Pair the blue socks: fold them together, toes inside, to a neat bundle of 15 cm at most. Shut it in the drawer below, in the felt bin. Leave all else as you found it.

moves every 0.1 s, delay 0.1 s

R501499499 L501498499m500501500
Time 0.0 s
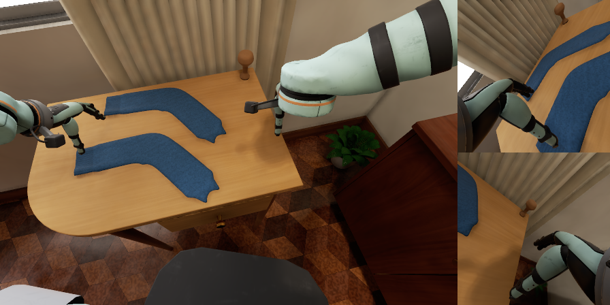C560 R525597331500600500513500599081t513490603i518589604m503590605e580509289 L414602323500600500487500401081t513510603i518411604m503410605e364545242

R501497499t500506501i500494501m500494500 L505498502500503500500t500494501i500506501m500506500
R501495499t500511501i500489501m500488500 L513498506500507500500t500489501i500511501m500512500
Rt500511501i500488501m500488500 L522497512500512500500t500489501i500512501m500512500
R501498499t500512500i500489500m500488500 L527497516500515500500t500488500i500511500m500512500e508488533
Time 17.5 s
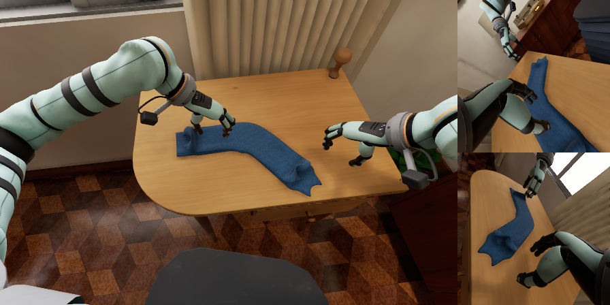C560 R559600307500600499431500572047t513510604i518569605m504569605e630548243 L489602322499600500400499508046t512490604i518432605m503432605e401573297

R525493502 L545499481501518500500
R513496501 L545499480501518500500
L545499480500519500500
L545499481500519500500e552502509
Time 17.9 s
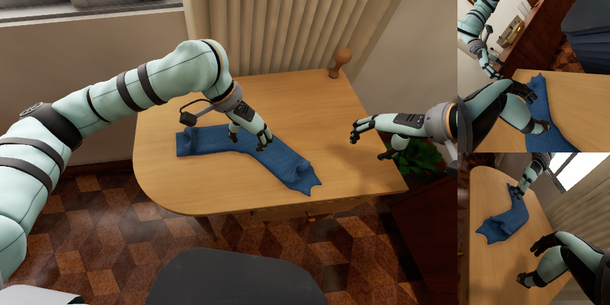C560 R571598309500600499430500572047t513510604i518569605m504569605e632542236 L509603314498600501407498536046t512490604i518432605m503432605e421574306

L544500481501518500500e552501505
L541501481501518500500e550499502
R499498499 L538502483501518500500e548498498
L529505487500514500500
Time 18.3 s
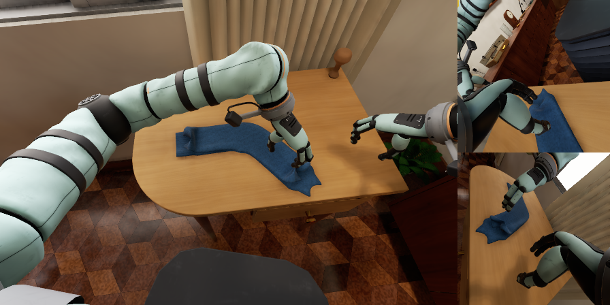C560 R571598309500600499431501572047t513510604i518569605m504569605e632542236 L529603306497600502421496561046t512490604i518432605m503432605e443574309

L519509491500509499500
L511514494501504499500
L507518496
L503520498
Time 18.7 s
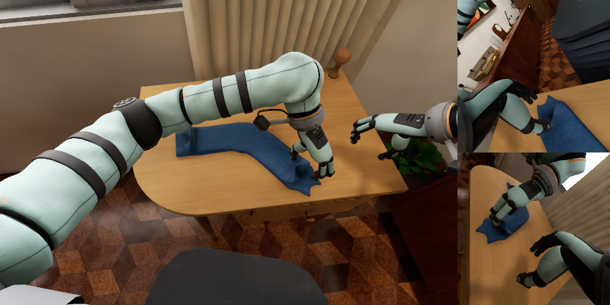C560 R570598309500600499431501572047t513510604i518569605m504569605e631542237 L539608302497600502431496573046t512490604i518432605m503432605e455575307

L500520499
L499520499
L499518499
L499510499
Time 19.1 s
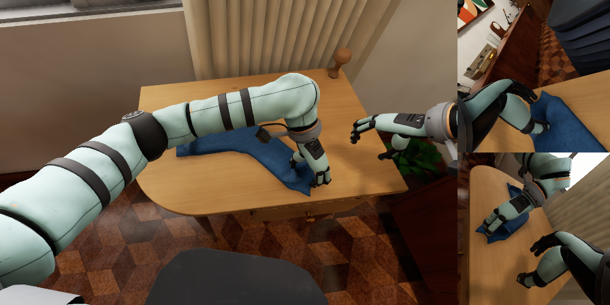C560 R570598309500600499431501572047t513510604i518569605m504569605e632542237 L540618302497600503431496572046t512490604i518432605m503432605e456580304

L499502499
hold
hold
Lm500499501
Li500499501
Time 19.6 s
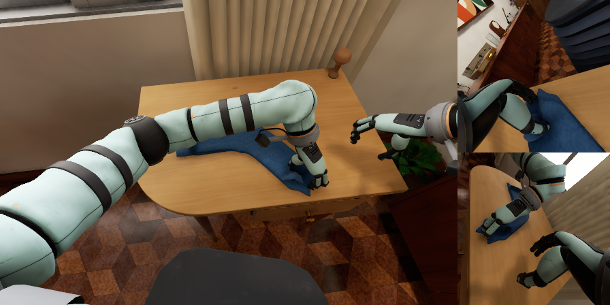C560 R571598309500600499431501572047t513510604i518569605m504569605e632542237 L540620302498600503431496572046t512491604i518432605m503432605e457581303

R498499500 Lt501499500
Lm500498501
hold
hold
L497501501t500494500i500505499m500505500
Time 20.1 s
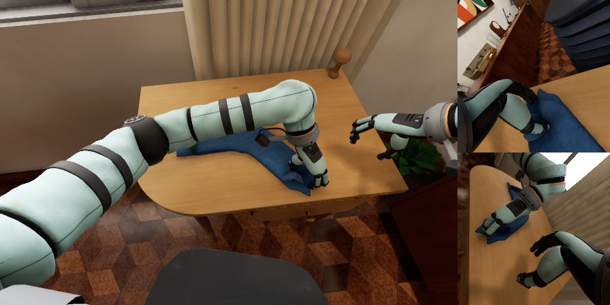C560 R570598309500600499431501572047t513510604i518569605m504569605e632542237 L540620302498600503431497572046t513490604i518432606m503432605e457581303

L496501502t500495500
L496501502t500495500i500505500
L496501502t500496500i500504500m500505500
L496501502t500496500i500504500m500505500
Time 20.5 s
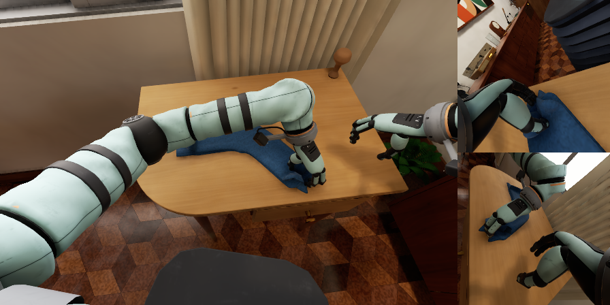C560 R570598309500600499431501572047t513510604i518569605m504569605e632542237 L539620303498600503431496572037t512486604i518436605m503436605e456581303

L496501503t500496500i500505500m500505500
L496501503t500497500i500505500m500505500
L496501502t500497500i500505500m500505500
L495501502t500497500i500505500m500505500
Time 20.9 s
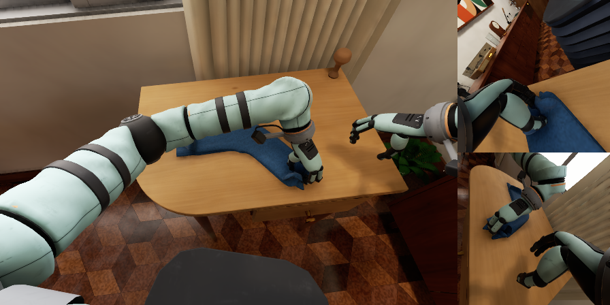C560 R570598309500600499431501572047t513510604i518569605m504569605e632542237 L538620304498600503431496572026t513481604i518442605m503442605e455581304

L495501502i500505500m500505500
L496500503t500498501i500505500m500505500
L496500503t501498501i500505500m500505500
L496500502t500498501i500505500m500505500
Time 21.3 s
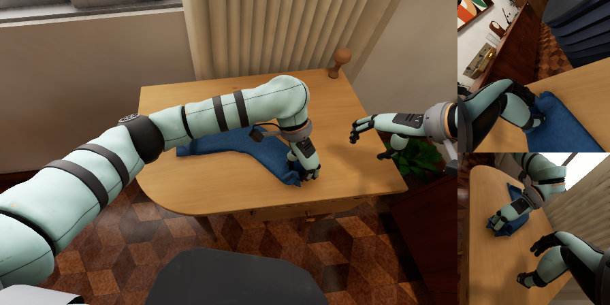C560 R570598309500600499431501572047t513510604i518569605m504569605e632542237 L537620305498600503431496572015t512476604i518447605m503448605e454581304

L496501502t500498501i500505500m500505500
Lt500498501i500506500m500505500
L497501501t500497501i500506500m500505500
L497501501t500496501i500507500m500505500
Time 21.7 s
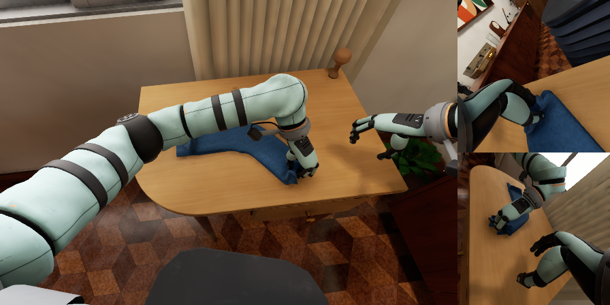C560 R570598309500600499431501572047t513510604i518569605m504569605e632542237 L536620306498600503431496572006t512472604i518452606m503454606e454581304

L497499501t501495500i500507499m500506500
L495490502499496499500t501494499i500508497m500507499
L491478504498491497500t501491497i499508497m500505497
L484469506498488495500t503476491i497516493m501509495
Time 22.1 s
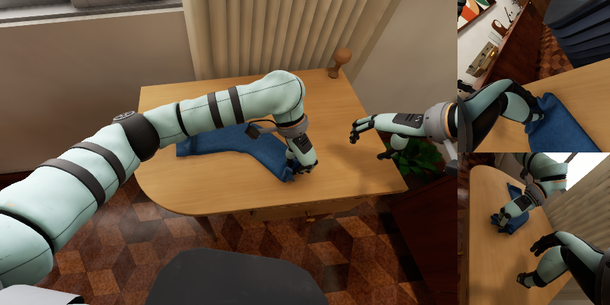C560 R570598309500600499431501572047t513510604i518569605m504569605e631542237 L535617306499600502428498569002t512471606i519457606m503457607e452581305

L478466508498487495500t505465482i496523488m501512492
L472468511498487496500t506461479i496526486m502514492
L468473514498488496500t506461478i495524486
L465479515497488496500i496524486
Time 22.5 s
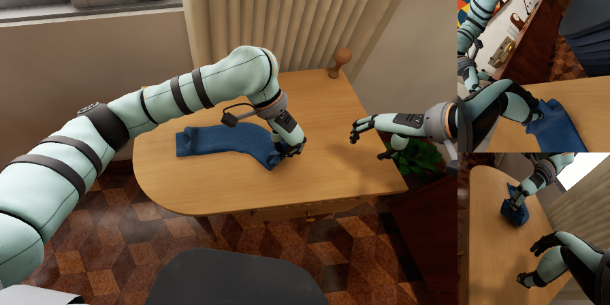C560 R570598309500600499430500572047t513510604i518569605m504569605e632542237 L525604311505600500416504554000t510469605i518459605m503457606e438577307

L462484516497488496500e462501494
L461489517498489496500i496523486m503515492
L460495517498489496500
L460501517498488496500m503515491
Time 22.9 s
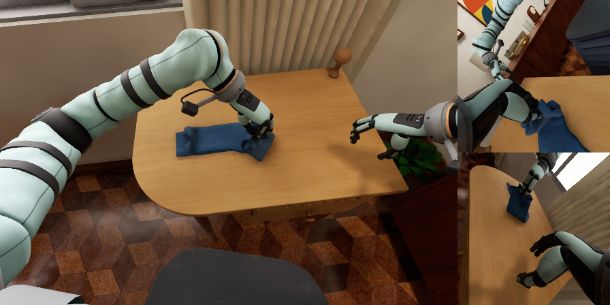C560 R570598309500600499431500572047t513510604i518569605m504569605e632542237 L509598318512599499408512538000t509469605i518460605m502456607e421577305

L461506517498488496500
L463513516498487496500m502516491
L467520514498487496500
L475523511498488496500
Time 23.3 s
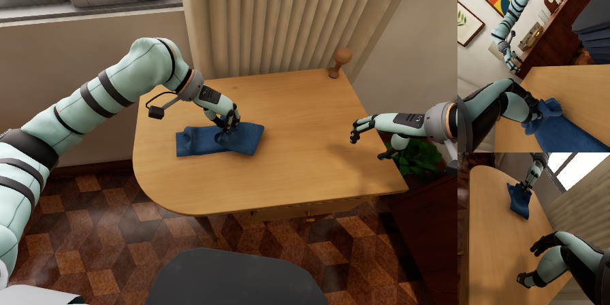C560 R570598309500600499431501572047t513510604i518569605m504569605e632542237 L493602326519598499404519519000t509469605i518460605m503456607e405580296

L482523507499489496500
L488522504499490497500e494519481
L493519501499492498500
L497510500500495499500
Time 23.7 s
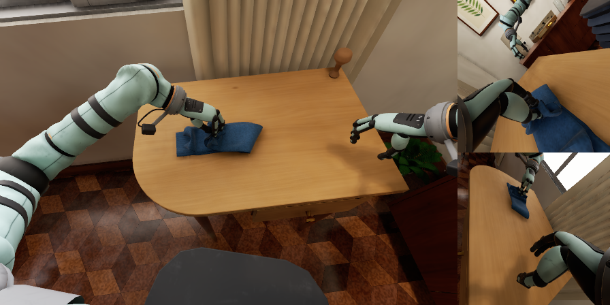C560 R570598309500600499431501572047t513510604i518569605m504569605e632542237 L486612329525597499403525503000t509469605i518461605m504456607e399587286

L499502500
hold
hold
L498499499t508463479
L496499499t506474488i498512494m500507495
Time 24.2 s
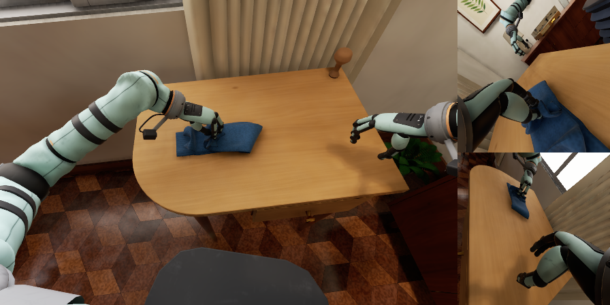C560 R570598309500600499431501572047t513510604i518569605m504569605e632542237 L486614329526597500403526500000t509469605i518461605m504456607e398590284

L496500499t504500498i500490501m499488500
L496500499t504518500i500476501m500478498
L497499499t504523500i500474500m501479499
Lt502522500i499478499m501485498
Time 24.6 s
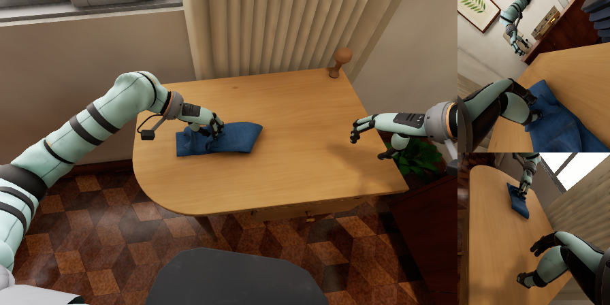C560 R570598309500600499431501572047t513510604i518569605m504569605e632542237 L484615329526597500403526500009t511471604i518452606m503446607e397590283

L499499499t500510499i500490499m500494499
L499497499t500502500i500498500
L499485499
L501474499
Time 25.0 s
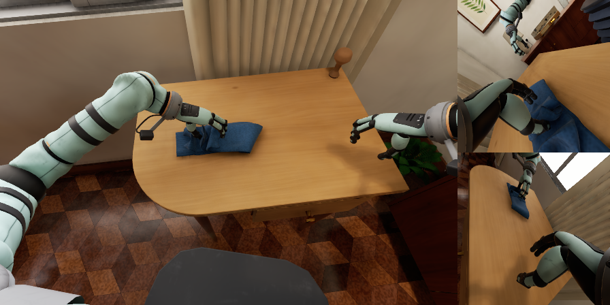C560 R570598309500600499431501572047t513510604i518569605m504569605e632542237 L484615329526597500403526500046t513490604i518431605m504432605e397589283

L509471500500503502500
L517473500501506505500
L523481501502509509500
L526488501502512511500
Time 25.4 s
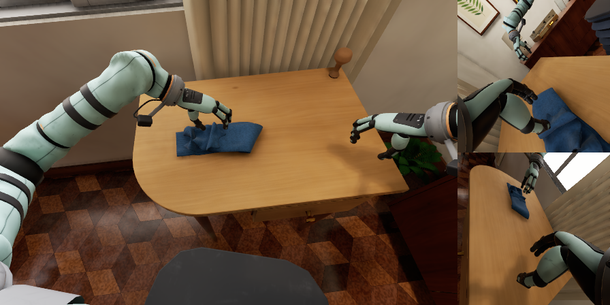C560 R571598309500600499431501572047t513510604i518569605m504569605e632542237 L488604329522598500403522505044t513489605i518432606m503432605e399582290

L528492501502513511500
L529494501502513511500
L529494500503513511500
L527494500503512510500
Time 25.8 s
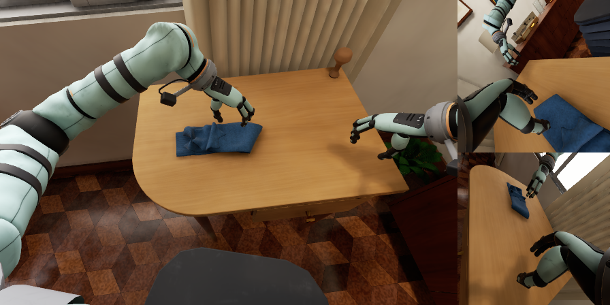C560 R570598309500600499431501572047t513510604i518569605m504569605e632542237 L499600330505600500403505524044t513489605i518432606m503432605e413574303

L522495500502510508500
L515496500502507506500
L507497499
hold
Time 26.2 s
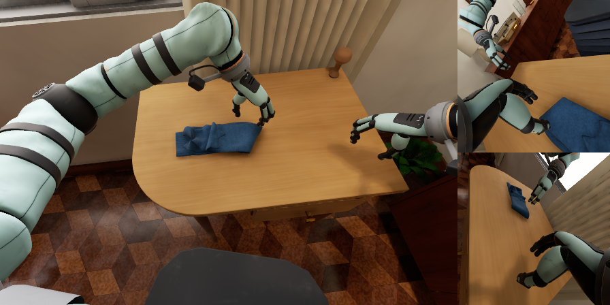C560 R570598309500600499431501572047t513510604i518569605m504569605e632542237 L509599331492600503408491538044t513489605i518432606m503432605e427567310

hold
hold
hold
hold
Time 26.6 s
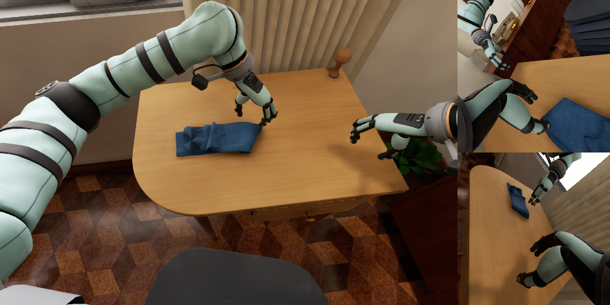C560 R570598309500600499431501572047t513510604i518569605m504569605e632542237 L509599331492600504408491539044t513489605i518432606m503432605e428567310

L500511499500503500500
L500524499500506500500
L500528498500507500500
L500528498500506500500
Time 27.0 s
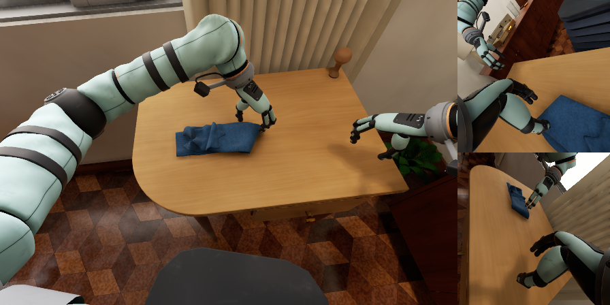C560 R570598309500600499431501572047t513510604i518569605m504569605e632542237 L510606331492600504411491544044t513489605i518432606m503432605e429570309

L500524498500504500500
L500520498
L500517498
L499515499
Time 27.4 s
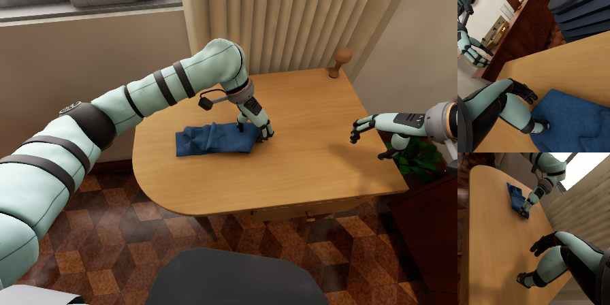C560 R570598309500600499431501572047t513510604i518569605m504569605e632542236 L510617330492600504413491548044t513489605i518432606m503432605e431576307

L498508500
hold
hold
hold
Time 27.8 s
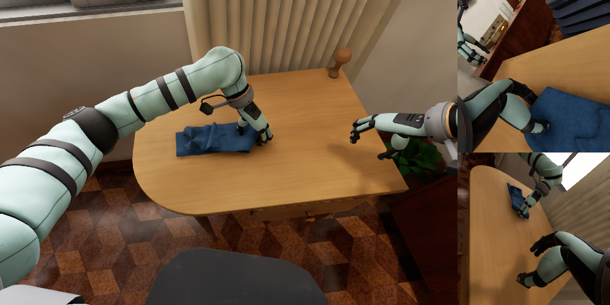C560 R570598309500600499431501572047t513510604i518569605m504569605e632542237 L510620330492600505413491548044t513489604i518432605m503432605e432579306

L497501500t500495500i500505500m500505500
L495501501
L495501502t500495500i500505500
L495501502t500496500i500506500m500504500
L495501501t500496500i500506500m500504500
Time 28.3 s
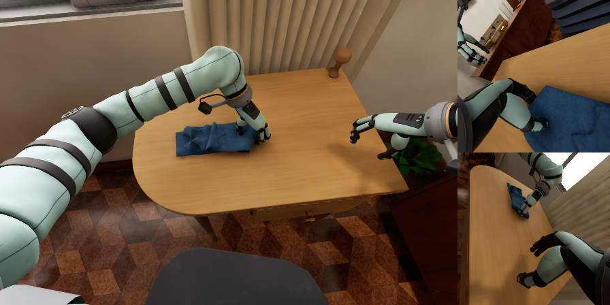C560 R570598309500600499431501572047t513510604i518569605m504569605e632542237 L509620331492600505413490548036t513485604i518437606m503436605e431578306

L495501501t500497500i500506499m500504500
L496501501t500497500i500506499m500504500
L496501501t500498501i500505500m500504501
L495500501t500498500m500504500
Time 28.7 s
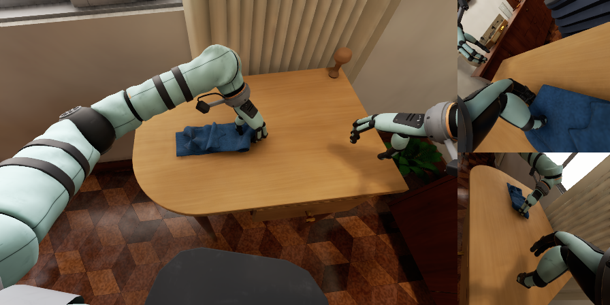C560 R570598309500600499431501572047t513510604i518569605m504569605e632542237 L508619332492600505413490548025t513480604i518444605m503441605e430578306

L495500501t500498500i500504500m500505500
L496501501t500498501i500505500m500506500
L496501501i500505500
L495500501t500499501i500505500m500505500
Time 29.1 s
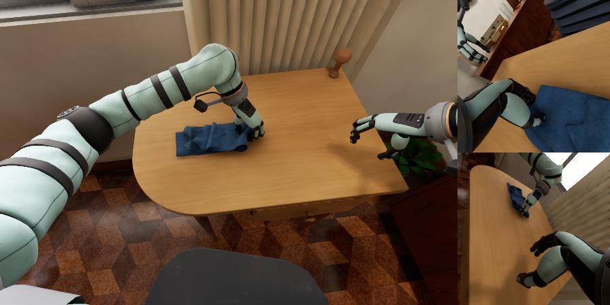C560 R570598309500600499431501572047t513510604i518569605m504569605e632542237 L507619332492600505413491548015t513475604i518448605m503446605e430578306

L495501501t499497501i500506500m500506500
L496501501t500497500i500506499m500506499
L496501501t500496500i500507499m500506499
Lt500495500i500508499m500507499
